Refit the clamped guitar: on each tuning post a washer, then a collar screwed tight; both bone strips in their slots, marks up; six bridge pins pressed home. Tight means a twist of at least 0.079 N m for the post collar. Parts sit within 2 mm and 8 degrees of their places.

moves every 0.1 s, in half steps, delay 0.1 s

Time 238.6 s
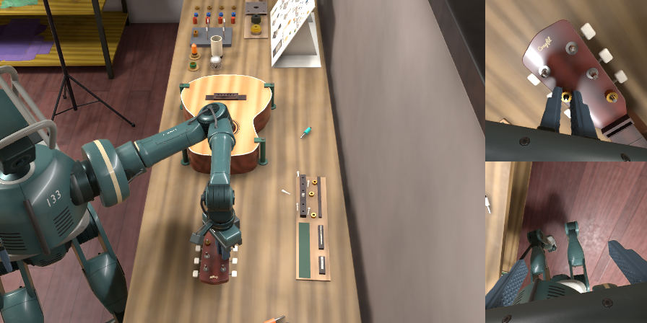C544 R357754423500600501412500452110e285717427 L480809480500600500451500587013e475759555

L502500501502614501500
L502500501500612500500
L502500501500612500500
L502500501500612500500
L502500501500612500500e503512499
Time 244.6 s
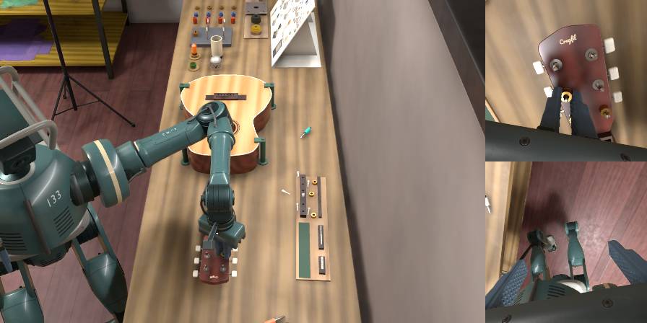C544 R357754423500600501412500452110e285718427 L480809481500600500419500559014e475758555

L502500501502540501500
L502500501502536501500
L500500500502536501500
L500500500502542501500
L500500500502568501500
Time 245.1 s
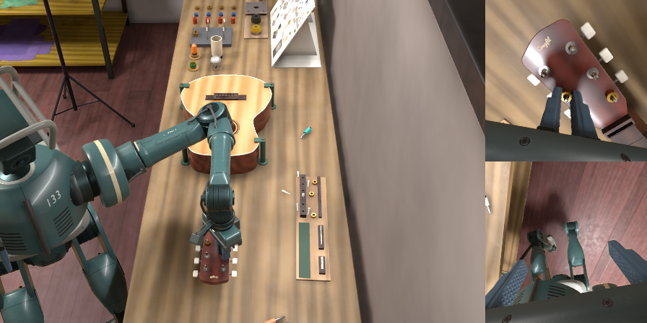C544 R357754423500600501412500452110e285718427 L480809480500600500443501582014e475758555

L502500501502594501500
L502500501502608501500e504510498
L502500501502612501500
L502500501502612501500
L502500501502612501500
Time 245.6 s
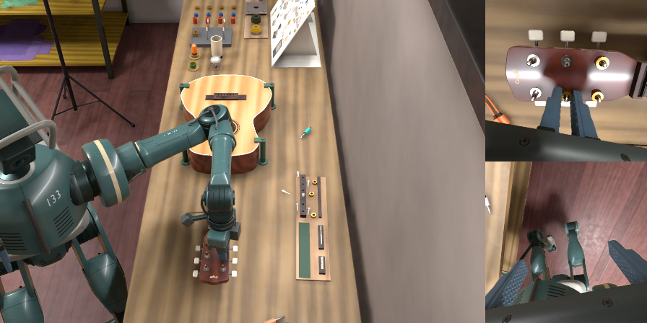C544 R357754423500600501412500452110e285717427 L480809480500600500532501595014e476760555

L502500501500612500500
L502500501500604500500
L502500501500568500500
hold
hold
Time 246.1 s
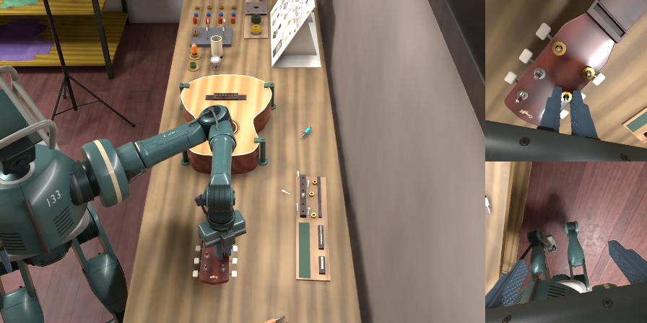C544 R357754423500600501412500452110e285717427 L480809480500600500590501543014e476761555

hold
L500500500500500500500
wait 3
L502500501500480500512
L502500501501456498500
L502500501501422498500
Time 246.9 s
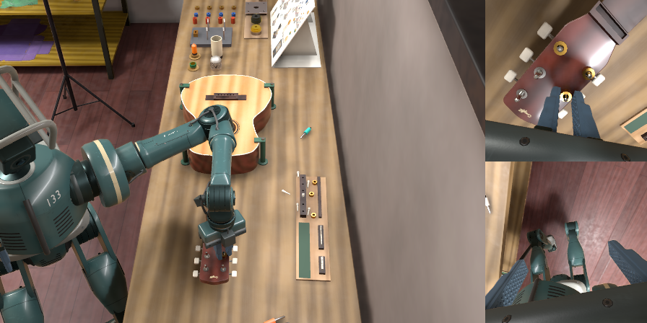C544 R357754423500600501412500452110e285717427 L480809480500600500587500550022e476761555

L500500500500394500500
L500500500499380502500
L500500500500378500500
L500500500500380500500e498494499
L498500499500378500500
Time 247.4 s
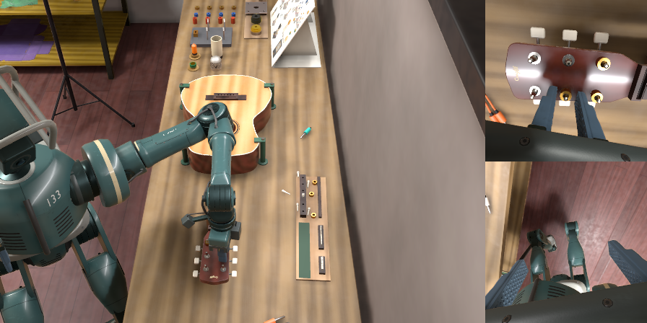C544 R357754423500600501412500452110e285717427 L481809481500600500507500600026e475758555

L500500500500378500500
L500500500501380498500e498492499
L500500500500378500500
L500500500500380500500
L500500500500380500500
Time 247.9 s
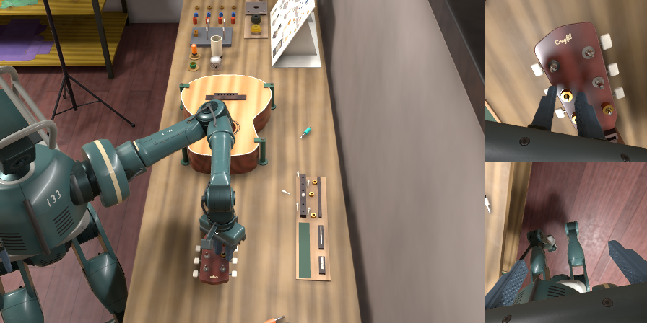C544 R357754423500600501412500452110e285718427 L480809481500600500420500559026e475757555

L500500500501380498500
L500500500501380498500
L498500499500378500500e496488499
L498500499498378499500
L500500500501378498500
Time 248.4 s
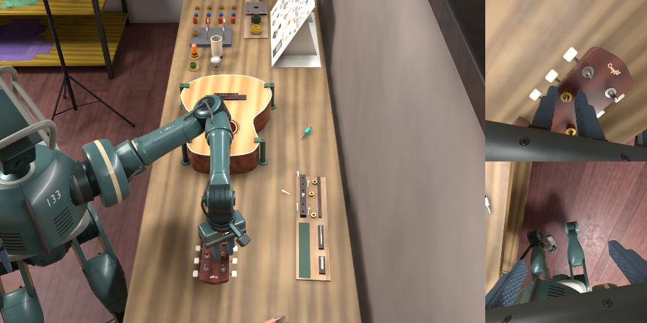C544 R357754423500600501412500452110e285718427 L480809480499600500416499445026e473752555

L500498500501380498500
L500500500500378500500
L500500500500378500500e491478499
L500500500500378500500
L500500500500380500500
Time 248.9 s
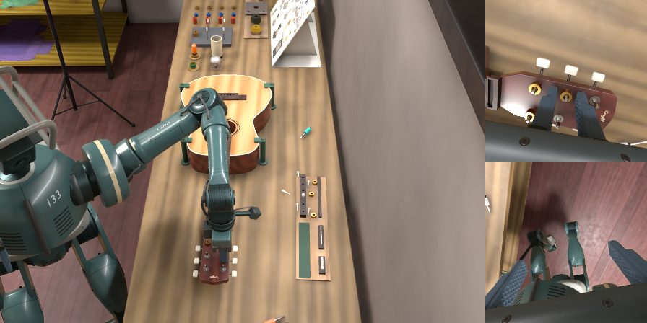C544 R357754423500600501412500452110e285718427 L480809481500600500512500401026e471746554

L499500502501378498500
L500500500501380498500
L500500500500386500500
L500500500500428500500
L500500500500472500500
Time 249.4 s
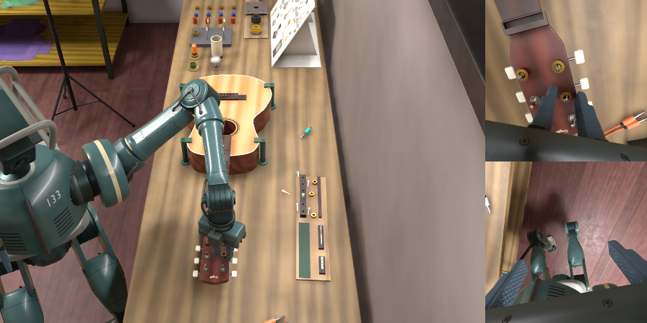C544 R357754423500600501412500452110e285718427 L481809481500600500592500461026e466736552

hold
hold
L500500500500520500483
L500500500500544500500
L500500500500572500500
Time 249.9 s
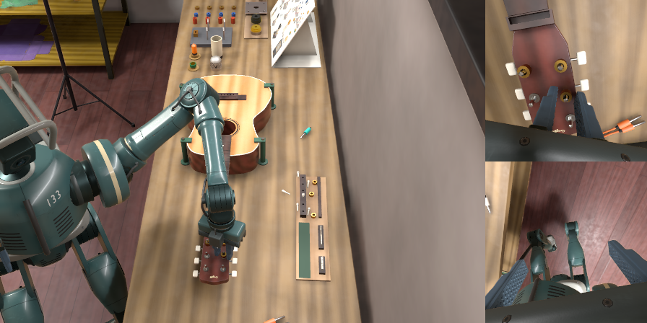C544 R357754423500600501412500452110e285718427 L480809481500600500590500457019e466735551

L500500500500596500500e518538512
L500500500500608500500
L500500500499610502494
L500500500499610502500
L500500500500610500500
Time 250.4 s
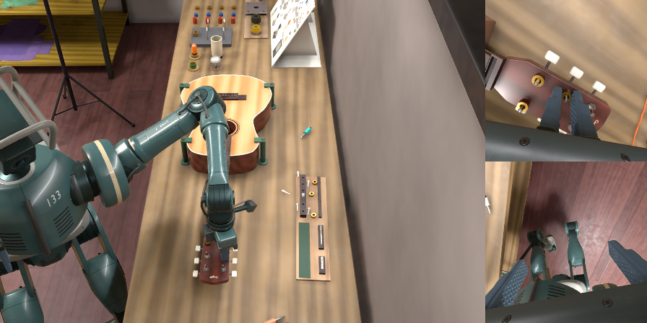C544 R357754423500600501412500452110e285718427 L480809481500600500522500403014e470744554

L500500500500610500500
L500500500500610500500
L500500500500610500500
L500500500502610501500e511526502
L500500500502610501500
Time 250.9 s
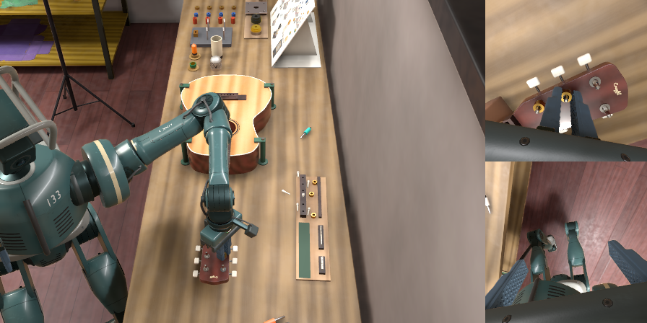C544 R357754423500600501412500452110e285718427 L480809480500600500430500429014e472750555

L502500501500612500500
L502500501499610502500
L502500501502610501500
L502500501502610501500
L502500501499610502500
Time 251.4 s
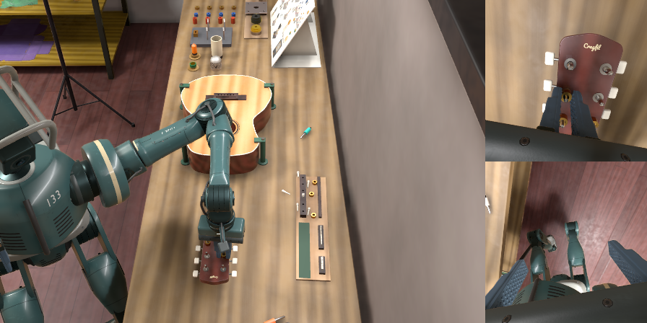C544 R357754423500600501412500452110e285718427 L480809480500600500401500513014e474755555

L502500501499612502500
L502500501502610501500
L502500501502610501500e504510498
L502500501502604501500
L502500501502580501500
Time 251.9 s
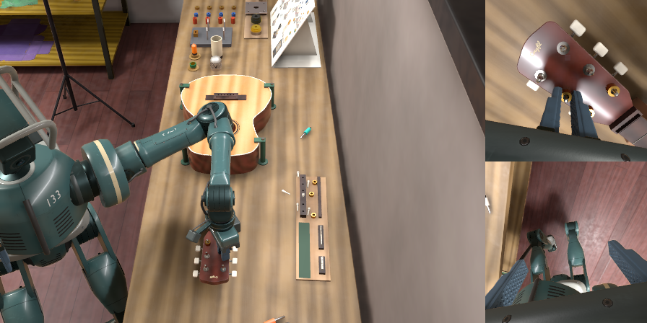C544 R357754423500600501412500452110e285718427 L480809480500600500458500591014e475758556

L502500501500554500500
L502500501500540500500
L502500501501536498500
L502500501501536498500
L502500501500538500500
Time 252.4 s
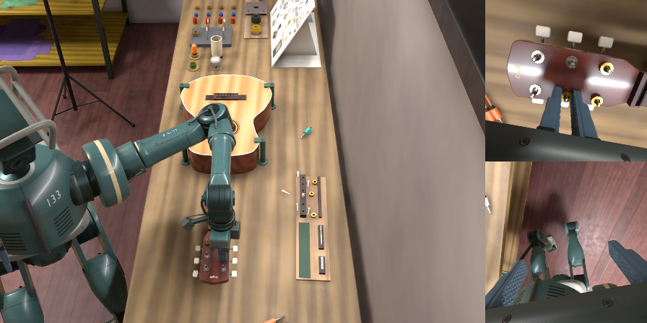C544 R357754423500600501412500452110e285718427 L480809480500600500509501600014e475759555

L502500501500546500500
L502500501500554500500
L502500501500560500500
L502500501500562500500
L502500501500560500500
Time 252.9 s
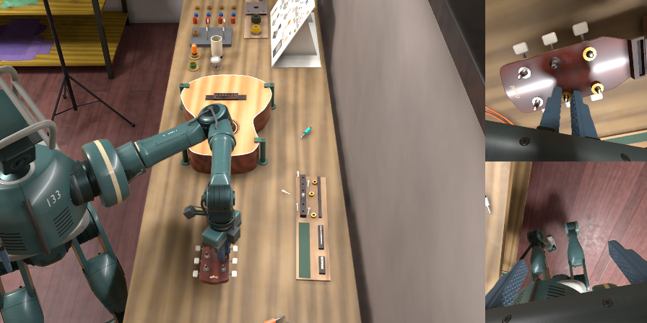C544 R357754423500600501412500452110e285718427 L480810480500600500557501582014e475760555

L502500501501556498500e502506497
L500500500500498500500
hold
hold
hold
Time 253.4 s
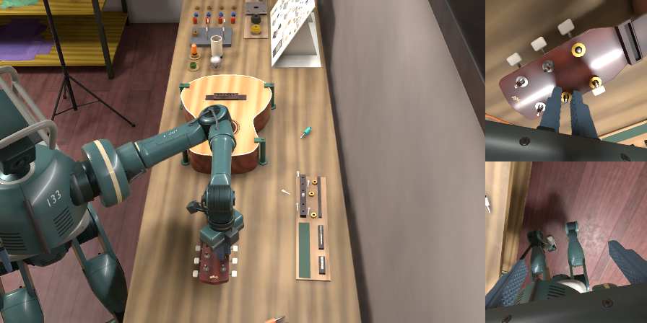C544 R357754423500600501412500452110e285718427 L480810480500600500569501572014e476761555

hold
L500500500500524500500
L500500500500546500500
L500500500500536500500
hold
hold
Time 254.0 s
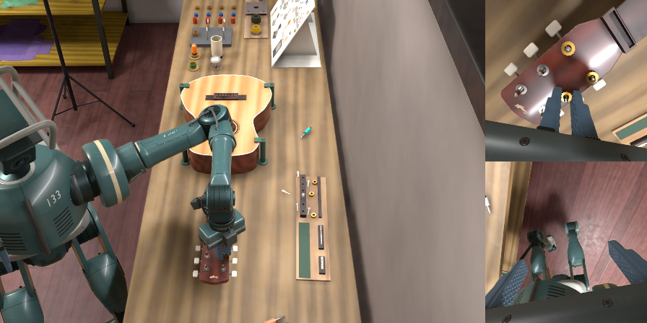C544 R357754423500600501412500452110e285718427 L480810480500600500582501557014e476761555

L500500500500502500510
L500496500501502498507
L500480500
L503464502500494500500
L519460515500464500500
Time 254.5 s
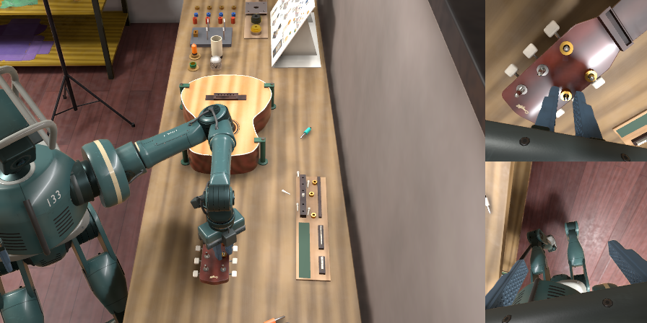C544 R357754423500600501412500452110e285718427 L480808480500600500583500555021e475760555

L536468529500430500500
L549486539500408500500
L554502542500402500500
L555512543500398500500
L555514543501398498500
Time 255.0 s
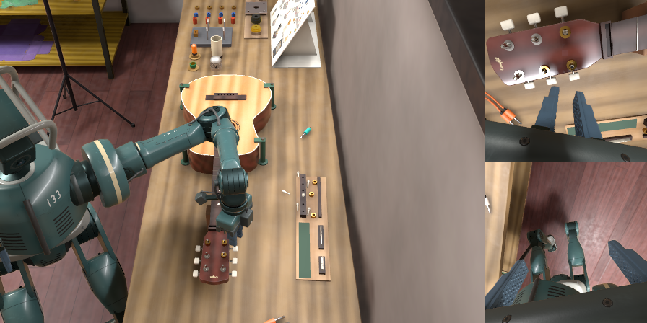C544 R357754423500600501412500452110e285718427 L490802488500600500536500593021e475766559

L554516545501398498500
L553514544501398498500
L553516544500400500500
L555516543501400498500e495528508
L555518543501398498500e493514510
